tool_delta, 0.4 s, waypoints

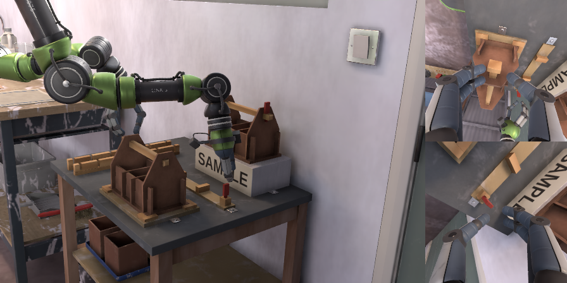R 58 447 1151, 19 89 41, -6 -40 91, 22, tips 0 -20 146, 12 19 147, -12 19 146. L -231 377 1273, 16 93 -33, 75 10 65, 36, tips 0 27 146, 12 -26 146, -12 -26 146. Base. Camera 553, 1 30 95, 100 -3 0

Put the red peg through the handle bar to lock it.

R500500500500500500501t500500500i500500500m500499500 L531523501501500500499t500500500i500500500m500500500 B500500500
